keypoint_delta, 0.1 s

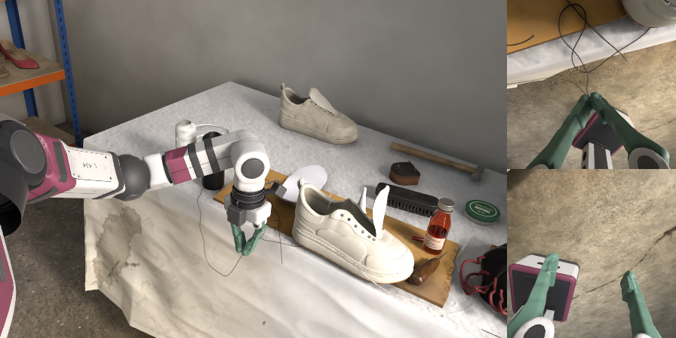R 115 726 189, 0 100 0, 13 0 -99, 100. L 19 659 778, 0 100 0, 81 0 -59, 0. Camera 1262, 3 52 86, 100 -6 0

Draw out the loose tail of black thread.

R500500500500500500500500500 L482505477500500495500500495
